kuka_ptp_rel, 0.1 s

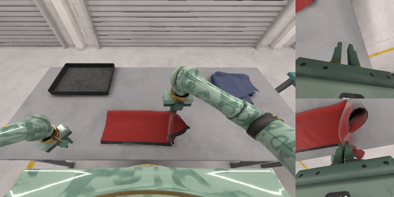R joints 45 28 -57 113 107 -141 120, 375 -120 1016, 0 0 -100, 1 -100 0, 4. L joints 16 79 -58 116 75 -68 -67, 258 400 891, 0 0 -100, -79 62 0, 16. Torso joints 466. Base. Head 0 54. Camera 103 -1 1493, 58 0 -81, 0 -100 0

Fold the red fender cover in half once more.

R: PTP_REL {A1 -0.05, A2 0.07, A3 0.05, A4 0.07, A5 -0.01, A6 0.02, A7 -0.05}
R: GRIP(1.9)
L: PTP_REL {A1 0.00, A2 0.00, A3 0.00, A4 0.10, A5 -0.05, A6 -0.07, A7 0.13}
SET_base({forward 0.5, left 21.7, turn_left 0.06})
